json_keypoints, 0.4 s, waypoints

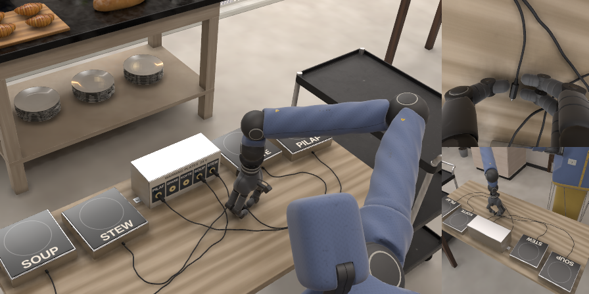R 598 -550 2, 0 0 -100, 5 100 0, 18, tips 0 -21 158, 15 19 159, -15 20 159. Camera -129 580 1371, 46 -62 -64, -77 -64 6
{"arm": {"points": [598.5, -550.1, 121.6, 597.2, -569.7, 1.7, 599.3, -531.3, 1.6], "thumb": [0.0, -21.5, 158.2], "index": [15.2, 19.3, 159.5], "middle": [-15.2, 19.6, 159.4]}}

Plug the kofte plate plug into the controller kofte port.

{"arm": {"points": [597.0, -550.2, 120.4, 597.7, -564.6, 0.5, 599.2, -536.4, 0.4], "thumb": [0.0, -17.6, 159.1], "index": [15.2, 12.9, 159.5], "middle": [-15.2, 13.7, 159.5]}}
